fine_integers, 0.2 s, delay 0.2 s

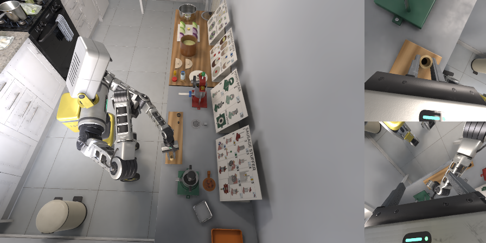R 260 -120 380, 0 1 -100, 50 87 1, 110. L 445 -245 44, 5 -50 -87, -100 -9 0, 27. Base. Camera 436 -575 1161, 9 47 -88, 99 -14 3
26027,-11969,38034,8116,30346,84,11000,44490,-24521,4384,20259,-18451,5458,2651,0,0,0

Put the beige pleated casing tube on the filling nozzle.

26026,-11968,38034,8117,30346,84,11000,44674,-23309,8218,20002,-18869,5751,1662,8,3,0
